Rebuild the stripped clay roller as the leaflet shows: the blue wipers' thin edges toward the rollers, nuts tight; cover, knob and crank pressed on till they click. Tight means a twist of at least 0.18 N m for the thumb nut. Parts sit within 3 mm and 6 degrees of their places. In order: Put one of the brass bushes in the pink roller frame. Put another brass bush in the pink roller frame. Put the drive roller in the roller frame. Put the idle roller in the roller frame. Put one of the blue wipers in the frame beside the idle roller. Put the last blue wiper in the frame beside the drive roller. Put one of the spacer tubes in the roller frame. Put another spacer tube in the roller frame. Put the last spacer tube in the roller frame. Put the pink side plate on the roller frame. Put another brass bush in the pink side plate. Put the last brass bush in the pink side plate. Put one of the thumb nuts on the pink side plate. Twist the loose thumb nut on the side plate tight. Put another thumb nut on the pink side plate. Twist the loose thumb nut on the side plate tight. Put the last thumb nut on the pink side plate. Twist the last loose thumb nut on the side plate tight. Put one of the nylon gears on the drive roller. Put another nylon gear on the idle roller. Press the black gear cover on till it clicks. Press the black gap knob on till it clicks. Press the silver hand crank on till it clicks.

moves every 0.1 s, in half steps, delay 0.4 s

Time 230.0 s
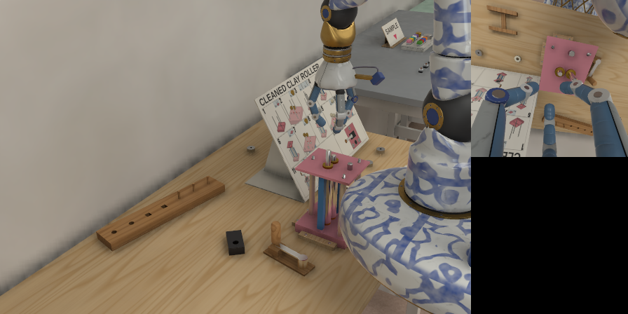C529 R551625522500600500417500445037t500473646i523513646m477513646e582508470

B485461467
B486465470
B487468473
B489472476
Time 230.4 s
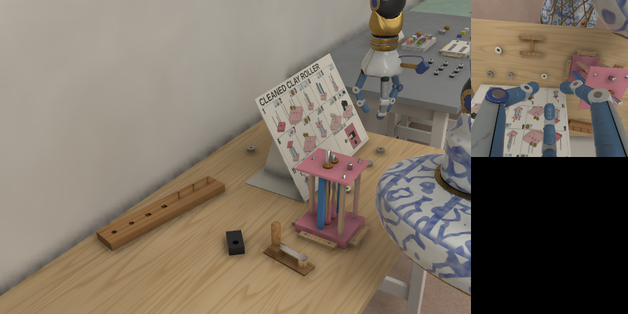C529 R580625537500600500411500455037t500473646i523513646m477513646e604508482

B491476480
B492481484
B494486488
B497491493
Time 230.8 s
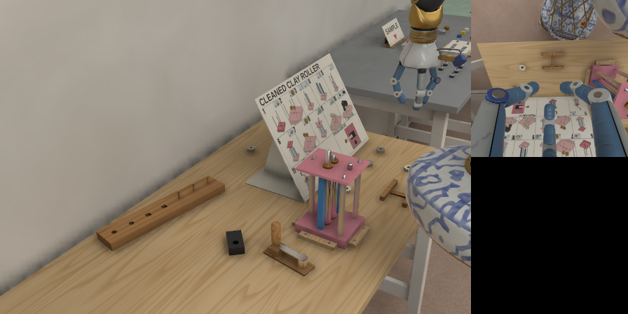C529 R606625547500600500407500464037t500473646i523513646m477513646e626508490

hold
B503498497
B510498494
B519496491
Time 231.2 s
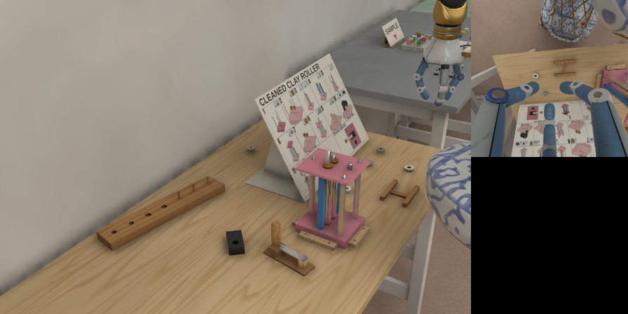C529 R617625550500600500405500468037t500473646i523513646m477513646e633508492

B527494487
B532493483
B537492481
B541491479
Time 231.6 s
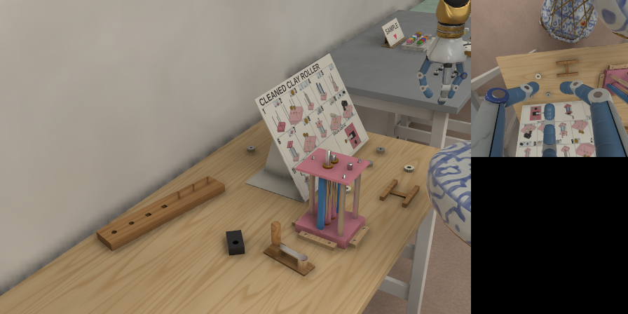C529 R618625553500600500405500469037t500473646i523513646m477513646e634508494

B543490478
B543490478
B542491478
B539492480
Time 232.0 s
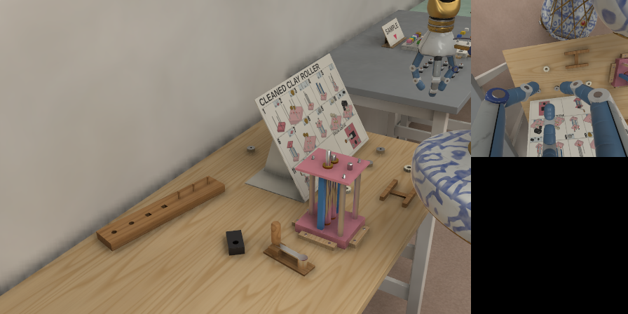C529 R617625569500600500403500475037t500473646i523513646m477513646e629508513

B534492483
B528493486
B521495489
B513498493
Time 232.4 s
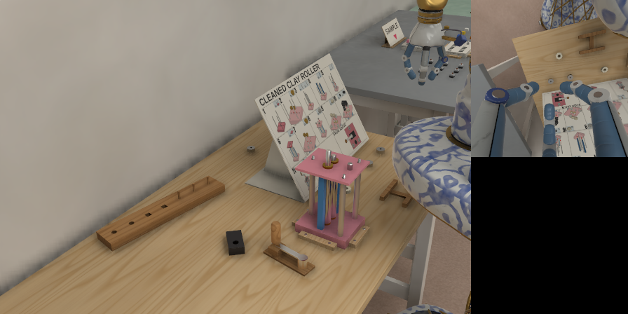C529 R618625587500600500402500481037t500473646i523513646m477513646e626508527

hold
hold
hold
hold
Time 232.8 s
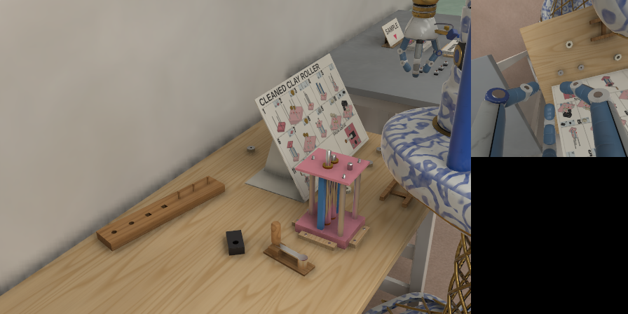C529 R619626600500600500401500485037t500473646i523513646m477513646e624508540

R500500500
hold
hold
hold
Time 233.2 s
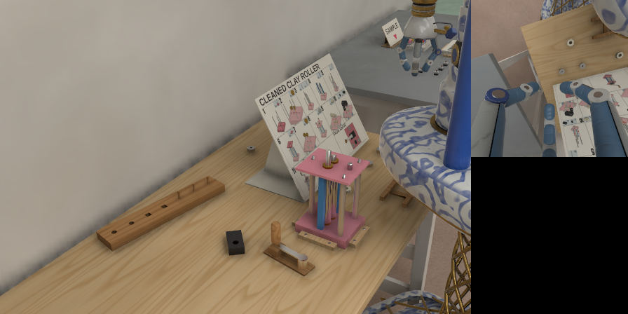C529 R619625601500600500401500485037t500473646i523513646m477513646e624508541

R493474500
R483448501
R453442503500498500500
R422450509500496500500
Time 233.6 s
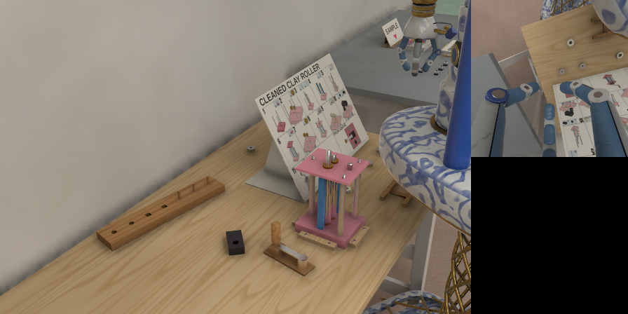C529 R619625601500600500401500485037t500473646i523513646m477513646e624508541

R403470514500496500500
R393490511499496502500
R391502510499496502500
R391504510499494502500
